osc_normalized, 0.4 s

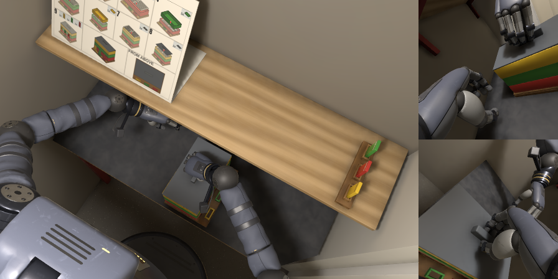R 441 6 895, 19 -2 -98, -4 100 -2, 13, tips 16 36 124, 22 64 124, 3 63 123, -13 72 121, -27 74 110. L 536 179 882, 14 -31 -94, -40 85 -34, 37, tips 15 -21 124, 21 -73 125, 4 -73 125, -13 -73 122, -28 -75 109. Base. Camera 160 -166 2115, 31 16 -94, 51 -86 3

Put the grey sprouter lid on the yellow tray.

[0.000, 0.000, 0.000, 0.000, 0.000, 0.000, 0.37, 0.002, -0.075, 0.006, 0.000, 0.046, 0.007, -0.001, 0.055, 0.012, 0.000, 0.028, 0.000, 0.000, 0.030, 0.000, 0.000, 0.000, 0.000, 0.000, 0.000, 0.000, 0.23, 0.000, 0.000, 0.000, 0.000, 0.000, 0.000, 0.000, 0.000, 0.000, 0.000, 0.000, 0.000, 0.000, 0.000, 0.000, 0.000, 0.000, 0.000]
